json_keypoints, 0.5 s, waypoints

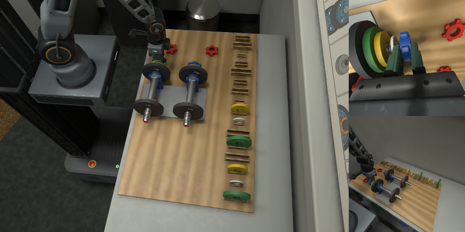R 361 131 122, -5 1 -100, 4 100 1, 18. Base. Camera 575 -585 1006, -12 45 -89, 99 12 -7
{"arm": {"points": [366.7, 130.1, 241.6, 360.5, 112.3, 121.6, 361.8, 150.1, 121.9]}, "base": [0.0, 0.0, 0.000]}

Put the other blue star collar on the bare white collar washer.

{"arm": {"points": [335.4, 132.8, 239.9, 354.7, 122.8, 121.5, 355.2, 142.8, 121.5]}, "base": [0.1, 0.0, -0.001]}
